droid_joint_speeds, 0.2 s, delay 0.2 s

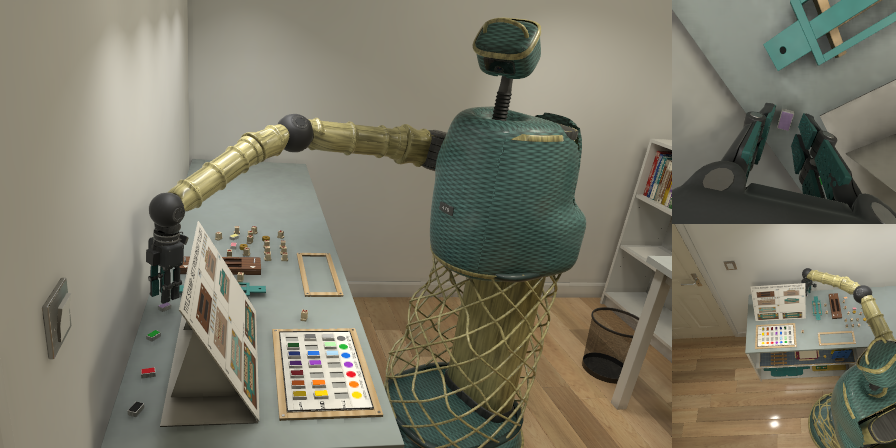R joints 99 12 51 47 -59 -69 5, 1020 -136 53, 5 -2 -100, -37 93 -4, 34. Torso joints 611. Base. Camera 1333 1163 799, -50 -78 -37, -86 50 9

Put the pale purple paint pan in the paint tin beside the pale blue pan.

[-0.06, -0.01, 0.01, -0.03, -0.01, 0.03, -0.06, 0.76, 0.001, 0.000, 0.000, 0.00]
